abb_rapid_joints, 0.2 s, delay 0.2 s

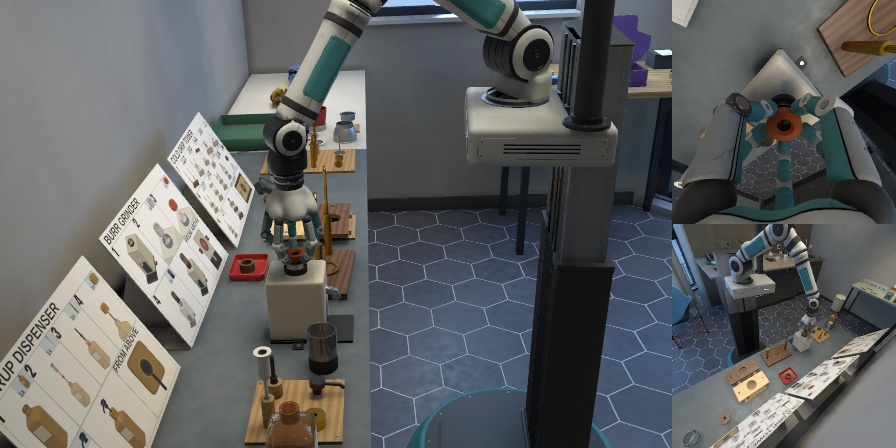R joints -33 45 100 0 35 -144, 512 301 193, 0 0 -100, -100 5 0, 39, tips 0 -26 146, 26 -8 146, 16 22 146, -16 23 146, -26 -8 146. Torso joints 890. Base. Camera 213 1560 864, 15 -89 -43, -99 -14 -4
MoveAbsJ [-33.5,45.5,99.9,0.3,34.6,-144.2], vmax, fine, tool0;
g_MoveTo 38.6;
Set_thumb [0.0,-26.3,146.3];
Set_index [25.7,-8.4,146.0];
Set_middle [16.1,22.0,146.2];
Set_ring [-16.1,23.2,146.5];
Set_little [-26.1,-8.2,146.2];
Set_torso [889.5];
Set_base [0.0,0.0,0.0];

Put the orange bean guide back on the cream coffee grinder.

MoveAbsJ [-33.4,46.7,99.4,0.3,33.9,-144.3], vmax, fine, tool0;
g_MoveTo 23.5;
Set_thumb [0.0,-14.0,141.1];
Set_index [10.7,-3.4,138.3];
Set_middle [6.6,8.3,139.1];
Set_ring [-6.5,9.0,138.6];
Set_little [-10.6,-2.3,138.7];
